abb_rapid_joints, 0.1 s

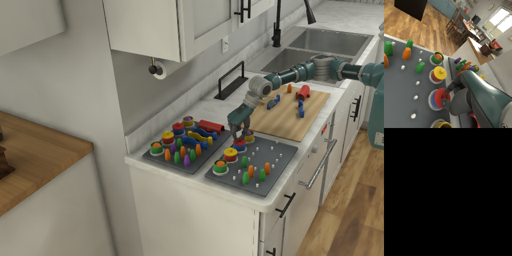R joints 81 22 -85 88 77 -54 6, 575 102 75, 1 0 -100, 50 87 1, 4, tips 15 33 124, 16 60 125, 7 45 63, -10 43 56, -22 42 51. Torso joints 734. Base. Camera -31 1332 955, 48 -71 -52, -84 -53 -5
MoveAbsJ [80.6,22.4,-85.3,87.9,77.0,-53.6,6.2], vmax, fine, tool0;
g_MoveTo 4.3;
Set_thumb [15.4,33.1,123.8];
Set_index [15.9,59.7,125.1];
Set_middle [6.6,45.0,62.9];
Set_ring [-10.1,43.2,55.7];
Set_little [-22.0,42.2,51.1];
Set_torso [733.9];
Set_base [0.0,0.0,0.0];

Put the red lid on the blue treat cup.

MoveAbsJ [80.7,22.4,-85.2,87.8,77.1,-53.8,6.2], vmax, fine, tool0;
g_MoveTo 5.7;
Set_thumb [15.3,31.6,123.8];
Set_index [16.0,60.7,125.1];
Set_middle [6.6,44.6,62.9];
Set_ring [-10.4,42.7,55.8];
Set_little [-21.6,42.2,51.2];
